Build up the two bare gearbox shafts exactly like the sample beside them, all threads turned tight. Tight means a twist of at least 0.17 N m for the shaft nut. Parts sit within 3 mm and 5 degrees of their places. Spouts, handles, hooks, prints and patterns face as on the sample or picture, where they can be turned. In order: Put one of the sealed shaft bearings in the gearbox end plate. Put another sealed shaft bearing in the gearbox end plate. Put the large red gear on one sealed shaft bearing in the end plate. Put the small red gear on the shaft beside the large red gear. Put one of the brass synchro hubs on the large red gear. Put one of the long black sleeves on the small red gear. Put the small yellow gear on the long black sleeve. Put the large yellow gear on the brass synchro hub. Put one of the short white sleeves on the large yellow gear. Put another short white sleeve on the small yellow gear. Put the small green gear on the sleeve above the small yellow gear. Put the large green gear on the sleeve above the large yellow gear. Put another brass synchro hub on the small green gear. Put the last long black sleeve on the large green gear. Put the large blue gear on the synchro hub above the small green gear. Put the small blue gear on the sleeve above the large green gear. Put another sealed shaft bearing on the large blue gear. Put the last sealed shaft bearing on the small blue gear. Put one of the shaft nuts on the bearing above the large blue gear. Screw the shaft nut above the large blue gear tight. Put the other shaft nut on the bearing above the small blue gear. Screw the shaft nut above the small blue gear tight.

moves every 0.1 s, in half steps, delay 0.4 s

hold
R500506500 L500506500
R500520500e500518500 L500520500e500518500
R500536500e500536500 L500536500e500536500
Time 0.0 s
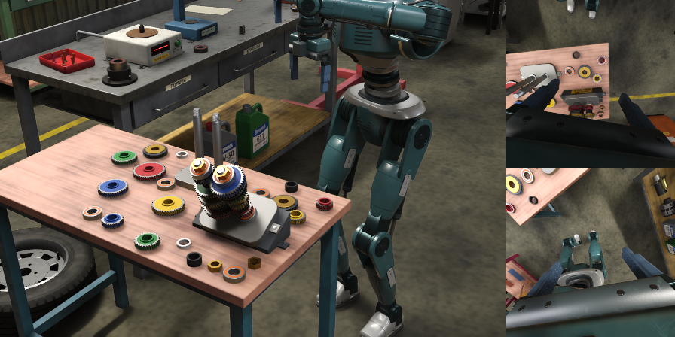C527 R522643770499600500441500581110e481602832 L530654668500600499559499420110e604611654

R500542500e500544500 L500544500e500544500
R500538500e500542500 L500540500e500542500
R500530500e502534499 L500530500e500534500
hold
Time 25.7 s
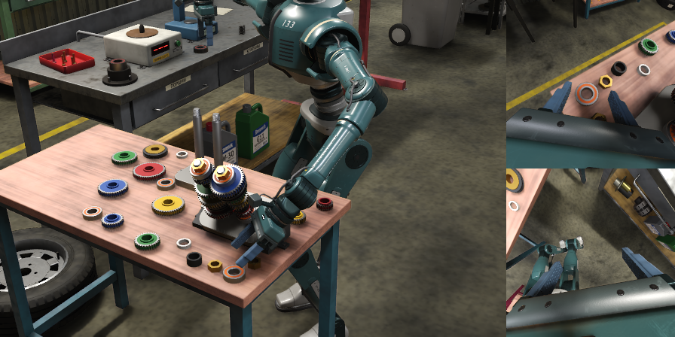C527 R450671831500600500468500595110e483644892 L481729582429569489484500599068e563652636

L493510498
L486524496
L484540493
L487548493
L492542496
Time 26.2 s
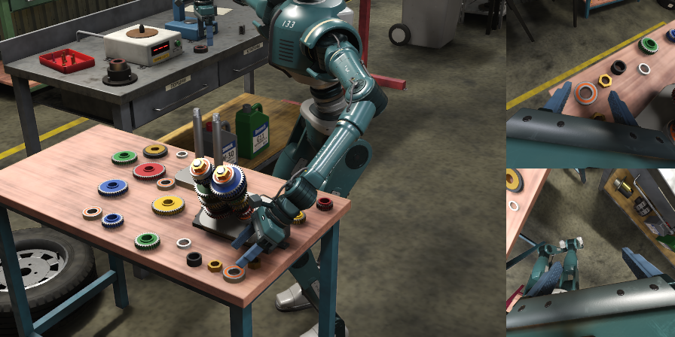C527 R450671831500600500468500595110e483644892 L481729582429569489484500599068e563652636

L497530497499498498500
L502516499
hold
L500500500
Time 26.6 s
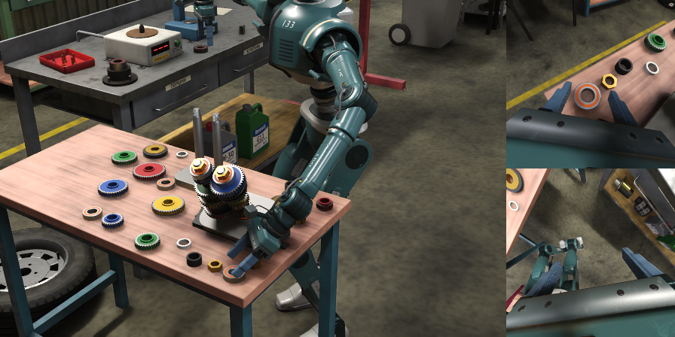C527 R450671831500600500468500595110e483644892 L477738581429569489484499599068e555658636

L500498500500500500460
L500500500500500500460
L500500500500500500460
L500500500500500500460
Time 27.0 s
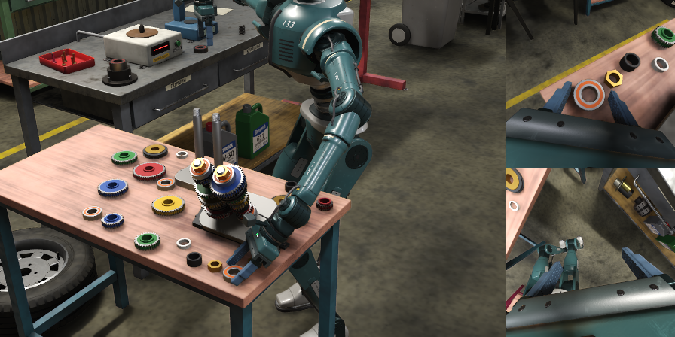C527 R450671831500600500468500595110e483644892 L477741580429570488484500599068e554659636

L500500500501500502490
L500500500500500500490
L500500500500500500490
hold
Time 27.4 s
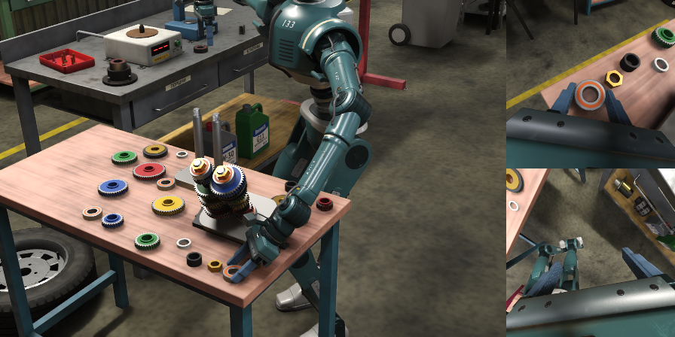C527 R450671831500600500468500595110e483644892 L477741580429570488484500599054e554659636

hold
hold
hold
L500486500
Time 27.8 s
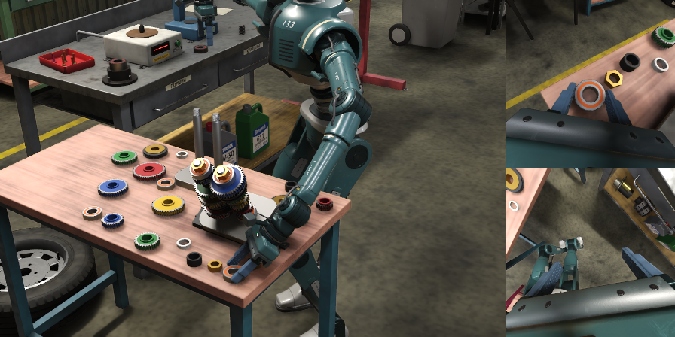C527 R450671831500600500468500595110e483644892 L477741580429569488484500599054e554659636

L506470501
L527448504
L550436511
L571434517501502502500
L579440528501506502500
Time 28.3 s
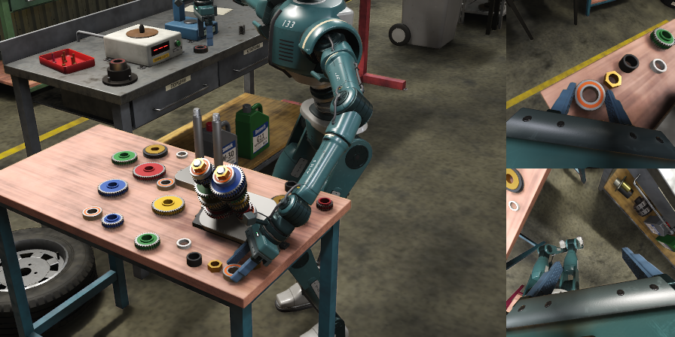C527 R450671831500600500468500595110e483644892 L478738580429570488483500599054e556657636

L563442549501512502500
L540440568500518500500
L519440580500524500500
L508442586501526502500
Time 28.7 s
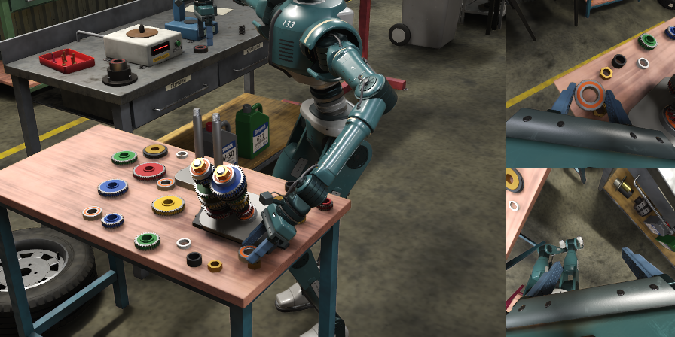C527 R450671831500600500468500595110e483644892 L492725584429570489485500599054e575649639

L503444590501528502500e550488529
L500442590501528502500
L500442590501528502500
L503444590500528500500
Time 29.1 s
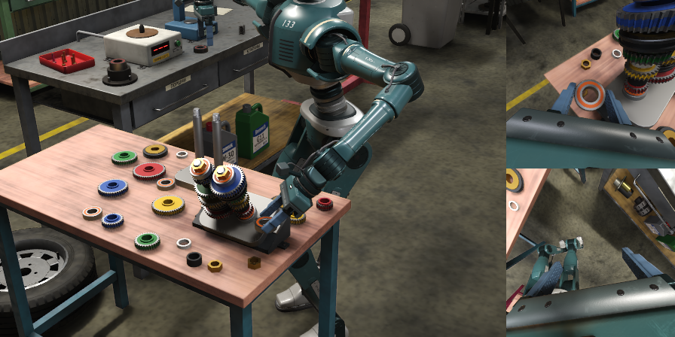C527 R450671831500600500468500595110e483644892 L498713600428570500500500600054e590644645

L503444590500526500500
L502444588501526502500
L502444588503528500500
L502444588503528500500e518500516
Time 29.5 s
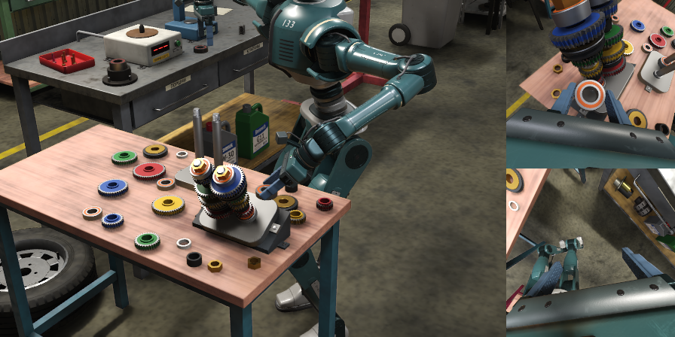C527 R450671831500600500468500595110e483644892 L499701619430570514520500598054e598641651

L495446589500530500500
L486448588501532502500
L473454584501534502500
L461458575501536502500
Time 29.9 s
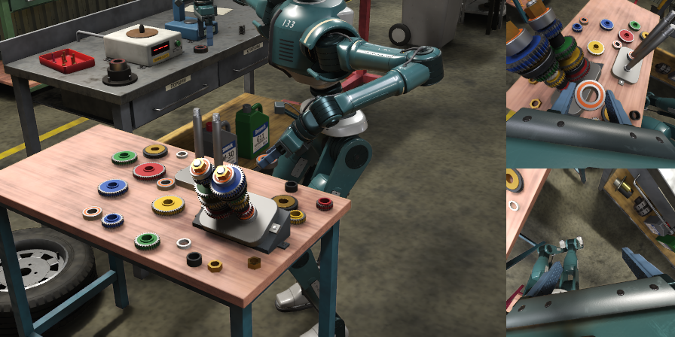C527 R450671831500600500468500595110e483644892 L500689638434570528539500592054e603639656

L449468567500538500500
L438476557500538500500
L428482551503538500500
L423486544501536502500
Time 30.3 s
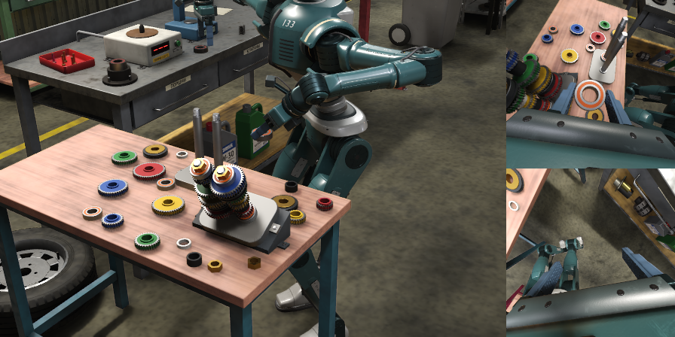C527 R450671831500600500468500595110e483644892 L495679656443570543561500580054e599640652

L422488540500536500500
L422490540500536500500
L422490543501536502500
L428494548500536503500
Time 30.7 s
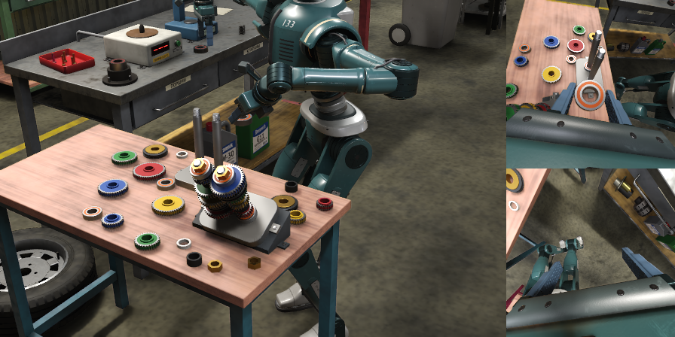C527 R450671831500600500468500595110e483644892 L482675667456569557579500562054e585643643

L456508564500530500500
L484522579500522500500e454506501
L509526572
L520520553501504502500
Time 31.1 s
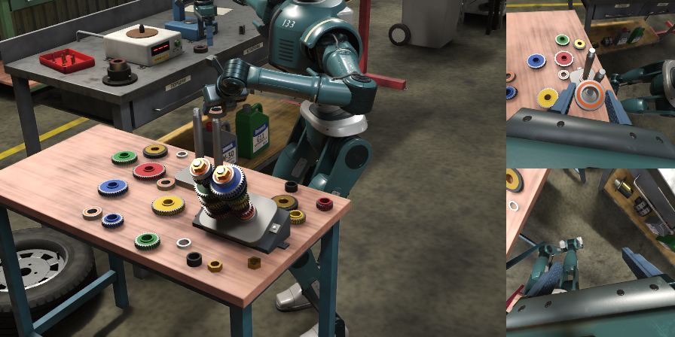C527 R450671831500600500468500595110e483644892 L465673676473569567593500538054e558649635

L521516532
L514510520
L507504512
L505502506
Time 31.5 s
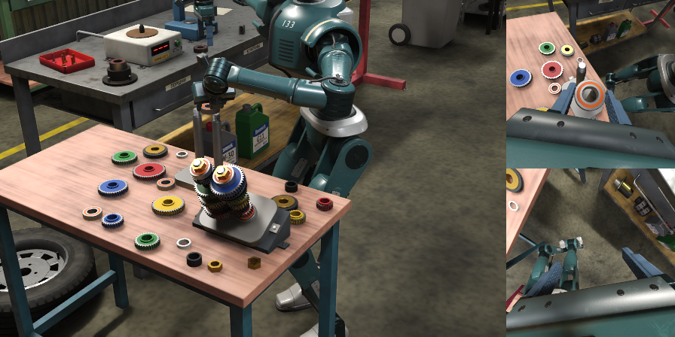C527 R450671831500600500468500595110e483644892 L463678692482570570597500525054e545652635

hold
L500500500
hold
hold
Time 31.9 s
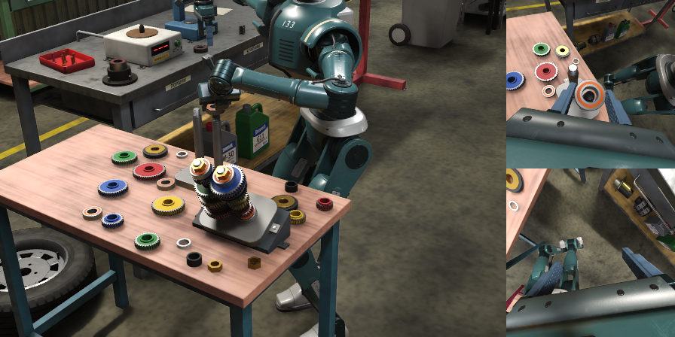C527 R450671831500600500468500595110e483644892 L465680695482569570597500524054e547652635

L501508502
L501516504
L500524503
L500528500
L500526500
L500524500
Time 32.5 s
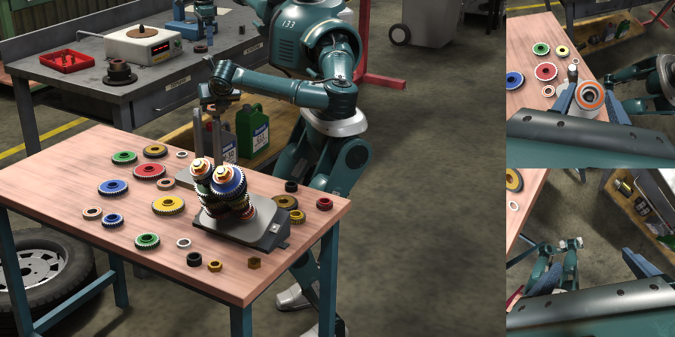C527 R450671831500600500468500595110e483644892 L465681695482569570597500525054e547652635

L500520500
L500518500
L500522500
L500530500
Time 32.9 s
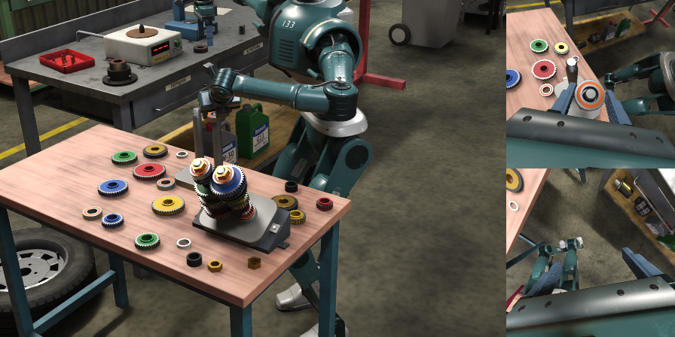C527 R450671831500600500468500595110e483644892 L465686695482569570597500525054e547654635

L500538500
L498544501
L497550500
L499548498
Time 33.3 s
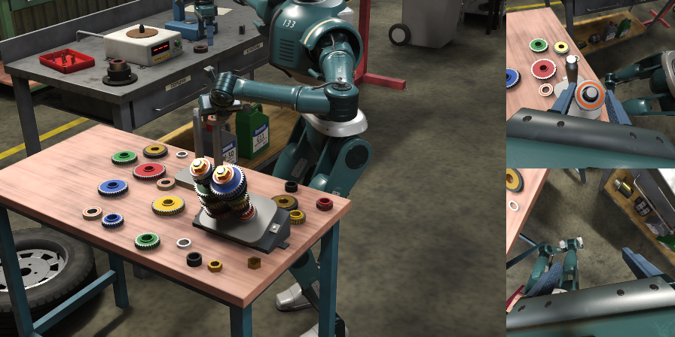C527 R450671831500600500468500595110e483644892 L465688696482568571597501525054e548654635

L499548498495498497500
L497548500
L497548500
L497548500
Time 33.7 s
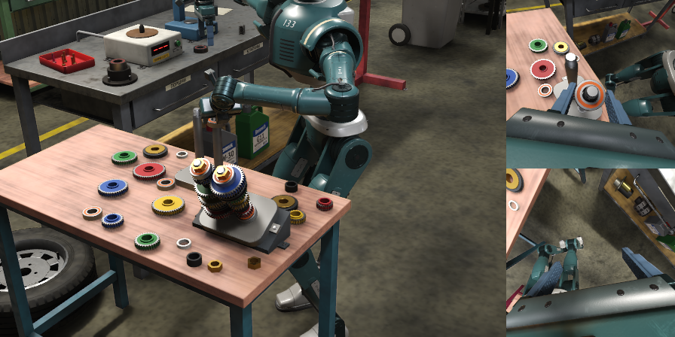C527 R450671831500600500468500595110e483644892 L465691696482568571597501524054e547655635

L496548498
L496544498
hold
hold
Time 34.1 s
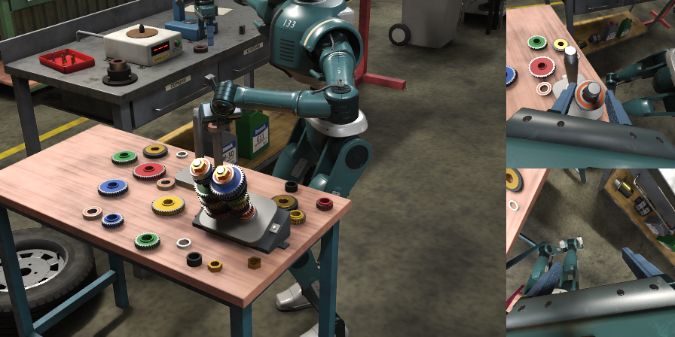C527 R450671831500600500468500595110e483644892 L465695696481568571597501525054e547656635

L496500498
hold
L496502498
L497514500
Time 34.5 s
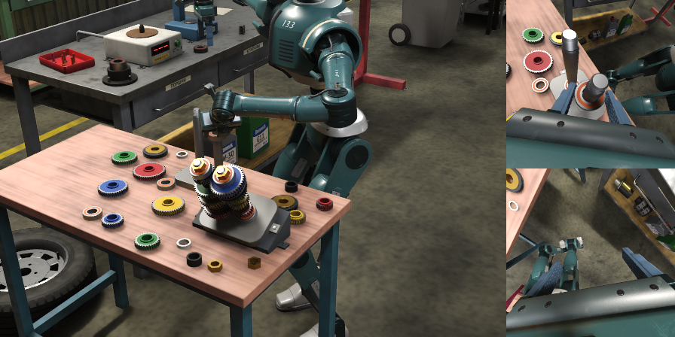C527 R450671831500600500468500595110e483645892 L465701696483569570597499525054e547658635

L499532498
L499560498
L499584498
L502594499
L502590499e487522506
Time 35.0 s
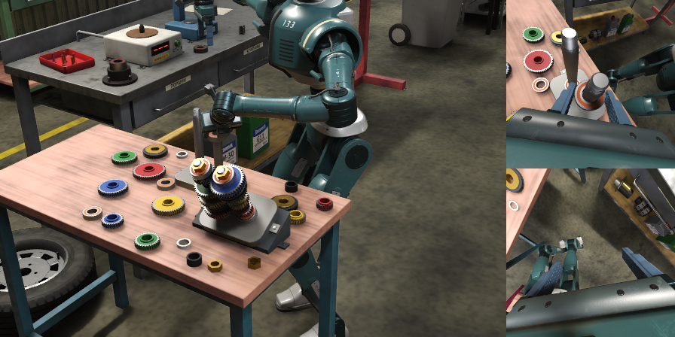C527 R450671831500600500468500595110e483644892 L465703696482569570597500525053e547658636

L502568499
L502544499
L502528499
L502522499
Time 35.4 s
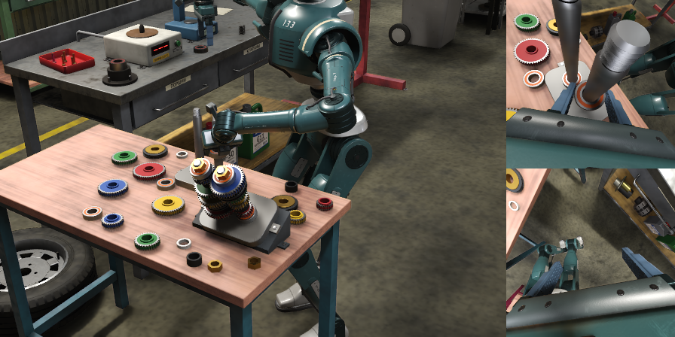C527 R450671831500600500468500595110e483644892 L465720696482569570597500525053e545664637

L502520499
L502524499
L502534499
L503542497
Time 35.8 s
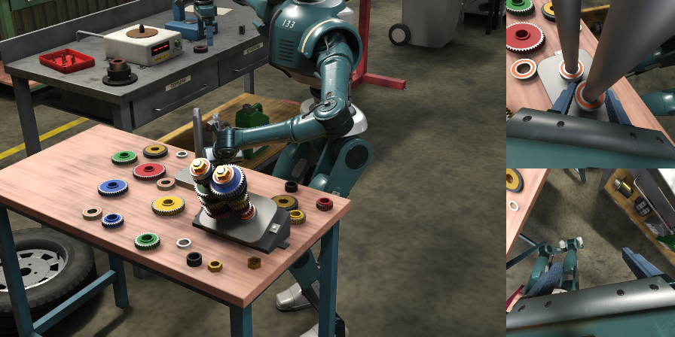C527 R450671831500600500468500595110e483644892 L465729696482569570597500525053e544666637

L503546497
L503546497
L502546499
L502544499
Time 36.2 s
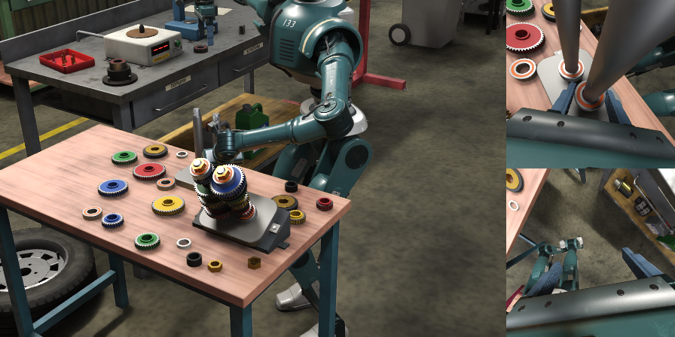C527 R450671831500600500468500595110e483644892 L465729696481568571597501525053e543667638

hold
hold
hold
L502538496
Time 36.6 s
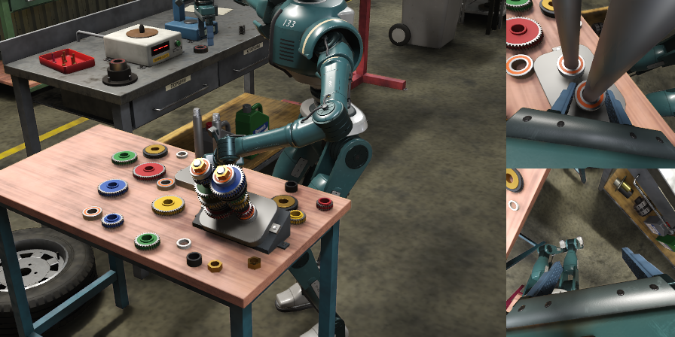C527 R450671831500600500468500595110e483644892 L465733696482568571597501525054e543669638

L502540496
hold
hold
L503520497
L502504499493498495510
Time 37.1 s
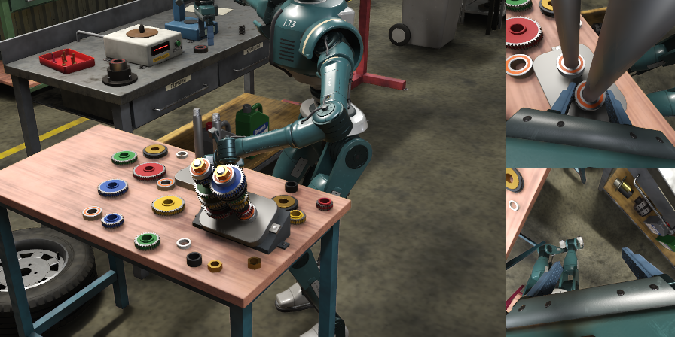C527 R450671831500600500468500595110e483644892 L465734696481567572597501524054e543669638

L502502499495500497504
L500496500497500497500
L500496500
L500498500500500500505
hold
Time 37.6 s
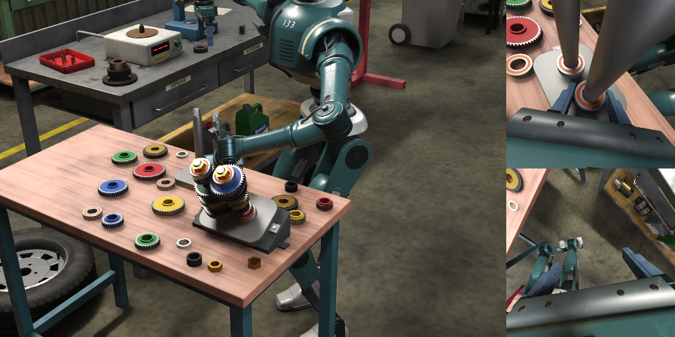C527 R450672831500600500468500595110e483645892 L465734695482569570597501525060e543669638

hold
hold
L499500498
L501492489
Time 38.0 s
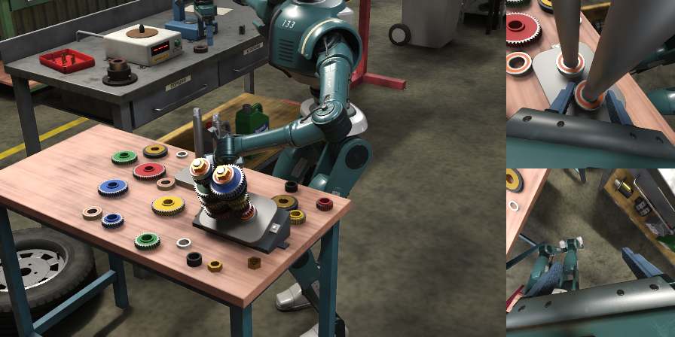C527 R450671831500600500468500595110e483644892 L465734696482569570597500525062e543668638

L504478479
L506460459
L499446442500498500500
L477442434499494498500
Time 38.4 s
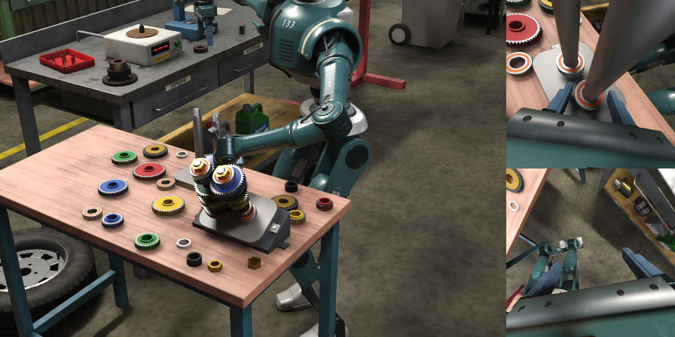C527 R450671831500600500468500595110e483644892 L465733695482569570597500525063e543668638

L453446438500490500500
L427464461500488500500
L412482486500486500540
L407500519500486500540e427512515
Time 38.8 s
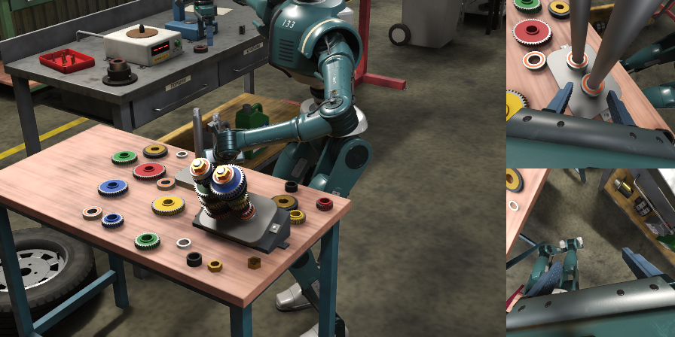C527 R450671831500600500468500595110e483644892 L464722683481570569596500527063e547663636

L412512543500488500540
L417522559498490501535
L423526567498490501500
L427526569500490500500
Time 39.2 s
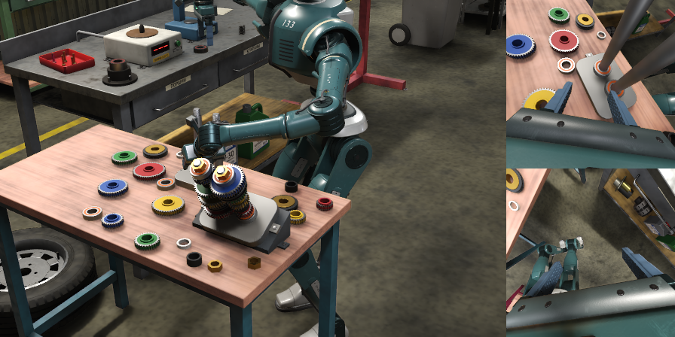C527 R450671831500600500468500595110e483644892 L447717680474569567593500536075e535665638

L429526571500492500500
L430528569500492500500
L432526565498492501500
L445522552498492501500
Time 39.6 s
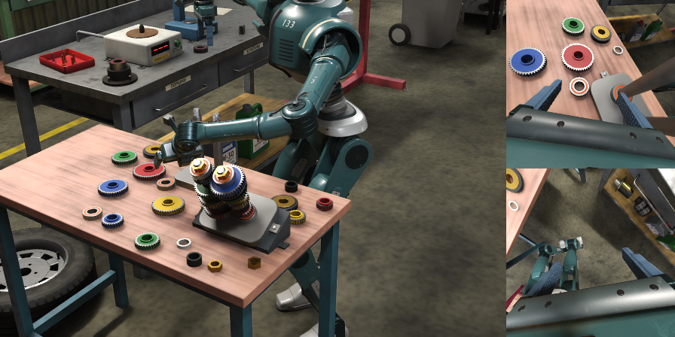C527 R450671831500600500468500595110e483644892 L429722694470569565591500542110e519669645

L457514540
L473510524500496500500
L484506515
L492504509
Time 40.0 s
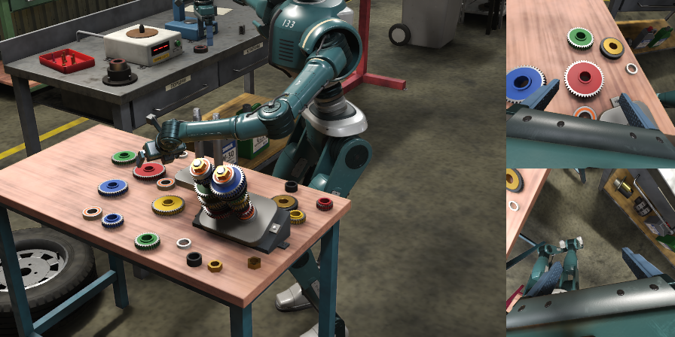C527 R450671831500600500468500595110e483644892 L415727708466570563588500547110e506673655

L497502505
L498502501
hold
L500500500
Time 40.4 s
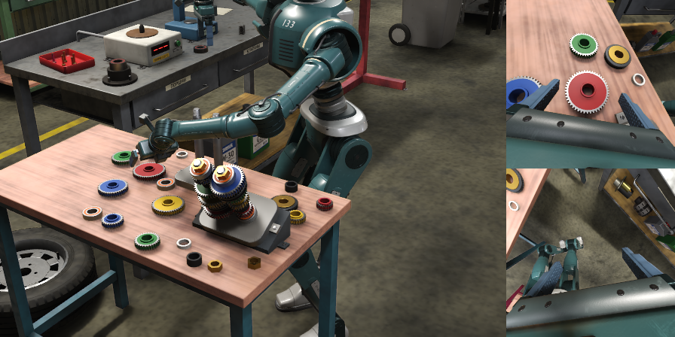C527 R450671831500600500468500595110e483644892 L411729712465570563587500549110e502674659

hold
hold
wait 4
L498512507
L493526513
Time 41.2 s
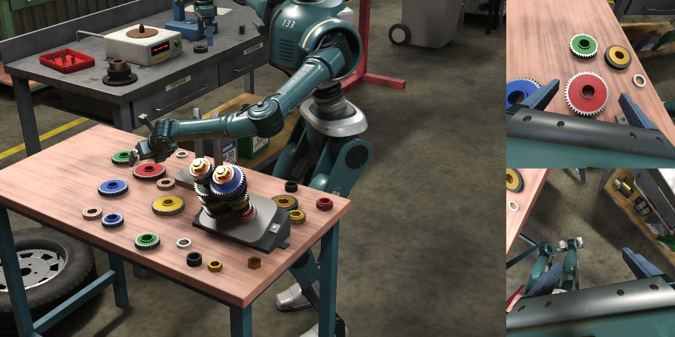C527 R450671831500600500468500595110e483644892 L411729712465570563587500549110e501674659

L490542516
L491548515501498502500
L496544508
L500530503498500501500
L498516501
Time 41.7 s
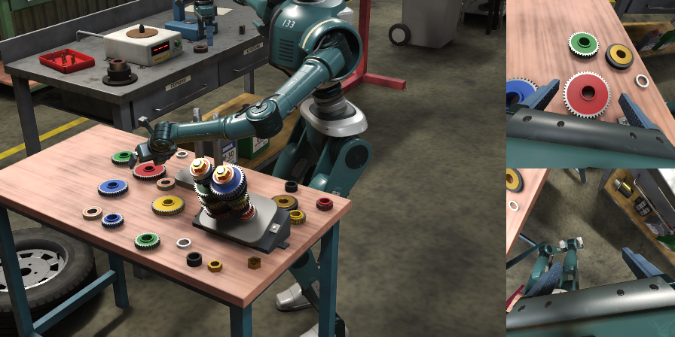C527 R450671831500600500468500595110e483644892 L409734714465570563587500549110e500677662

L498506501500500500500
hold
L502500499500500500460
L502500499500500500460
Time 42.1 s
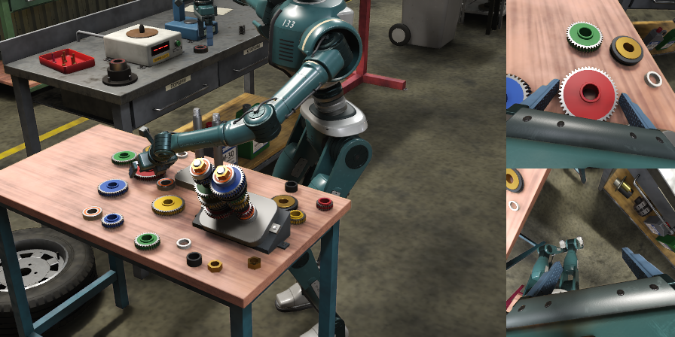C527 R450671831500600500468500595110e483644892 L409741715464570562587500549110e499681665

L500500500500500500460
L500500500500500500460
L500500500500500500490
L500500500500500500490
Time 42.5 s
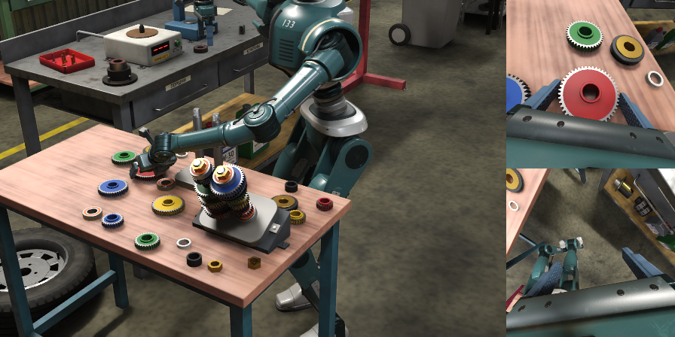C527 R450671831500600500468500595110e483644892 L409741715464569563587500549101e499681665

L500500500500500500490
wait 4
L500484500
L500464500
L496428501e500458474
L497400503
L500384500501496502500
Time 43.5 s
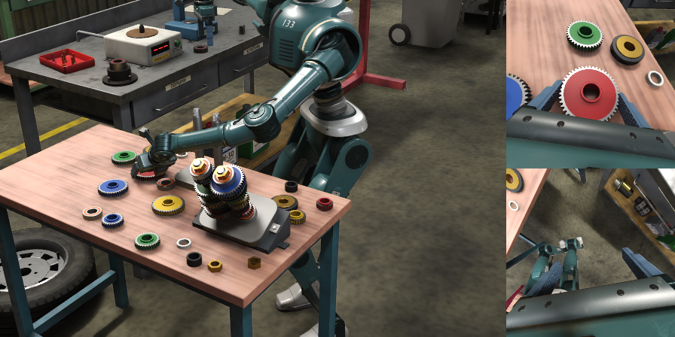C527 R450671831500600500468500595110e483644892 L409741715465570562587500549097e499681665

L501382502503492500500
L503386503503484500500
L504390505501478502500
L505390506501474502500
